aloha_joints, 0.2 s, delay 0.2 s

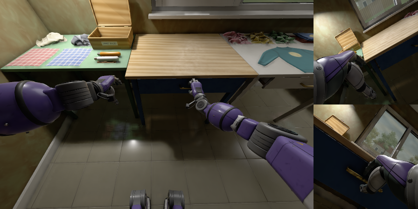R joints 76 32 -73 55 -70 -31 139, 726 -234 700, 72 2 -69, 69 2 72, 37, tips 15 23 124, 21 70 125, 4 80 127, -12 71 121. L joints 97 65 -83 129 20 -62 84, 533 187 852, 29 -10 -95, -96 -3 -29, 90, tips 15 6 124, 21 -99 125, 4 -99 125, -12 -99 122. Torso joints 344. Base. Head 0 53. Camera 184 0 1216, 61 0 -79, 0 -100 0
[1.692, 1.135, -1.446, 2.243, 0.340, -1.080, 1.459, 0.93, 0.015, 0.006, 0.124, 0.021, -0.099, 0.125, 0.004, -0.099, 0.125, -0.012, -0.099, 0.122, 1.325, 0.557, -1.276, 0.960, -1.220, -0.544, 2.431, 0.39, 0.015, 0.023, 0.124, 0.021, 0.070, 0.125, 0.004, 0.080, 0.127, -0.012, 0.071, 0.121, 0.344, 0.000, 0.000, 0.000, 0.000, 0.919]

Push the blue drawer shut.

[1.693, 1.135, -1.445, 2.244, 0.342, -1.081, 1.458, 0.94, 0.015, 0.006, 0.124, 0.021, -0.099, 0.125, 0.004, -0.099, 0.125, -0.012, -0.100, 0.122, 1.306, 0.680, -1.286, 1.197, -1.031, -0.594, 2.240, 0.34, 0.015, 0.023, 0.124, 0.021, 0.070, 0.125, 0.004, 0.071, 0.125, -0.012, 0.071, 0.121, 0.343, 0.000, 0.000, 0.000, 0.000, 0.918]
